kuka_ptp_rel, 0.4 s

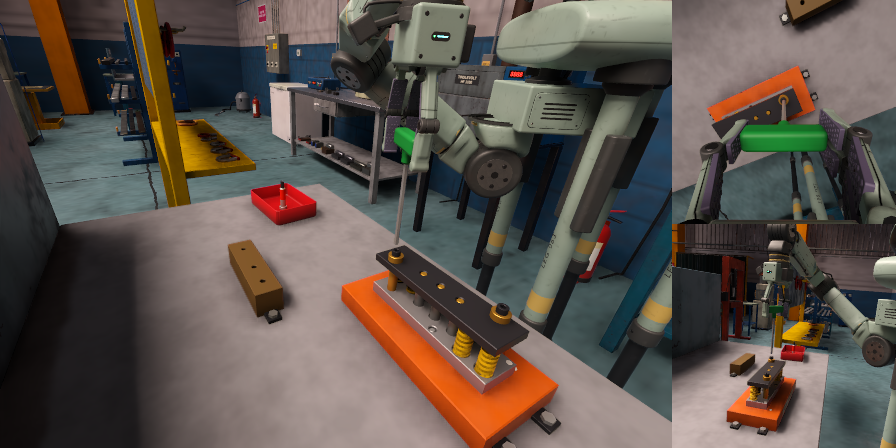R joints 5 122 -59 98 -53 111 98, 446 324 267, 2 1 -100, 20 -98 0, 74. Torso joints 602. Base. Camera 497 738 364, 8 -89 -45, -99 -10 3

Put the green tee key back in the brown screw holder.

PTP_REL {A1 3.10, A2 -3.82, A3 0.78, A4 -2.80, A5 -4.74, A6 3.50, A7 -9.98}
GRIP(62.3)
SET_torso({t1 -0.9})
